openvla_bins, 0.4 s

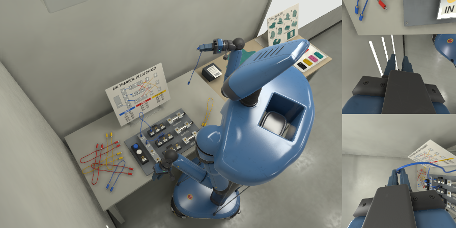R 185 -398 1496, -99 10 3, 6 26 96, 11. L -89 382 1487, -40 68 61, 85 2 53, 22. Base. Camera 1586, 4 -53 -85

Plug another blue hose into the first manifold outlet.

128 128 128 128 128 128 0 128 128 128 128 128 128 59 130 161 117
